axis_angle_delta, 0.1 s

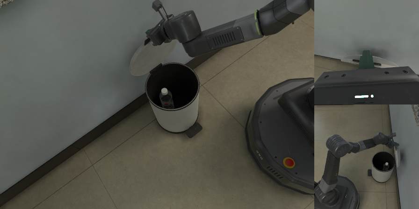R 535 547 664, 70 37 -61, 47 -88 0, 0. Camera -82 664 1332, 43 -4 -90, -38 -91 -14

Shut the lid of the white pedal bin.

position: -3.6 -0.9 -0.7; rotation: -0.32 0.94 -0.10 0.1; gripper: 0.0
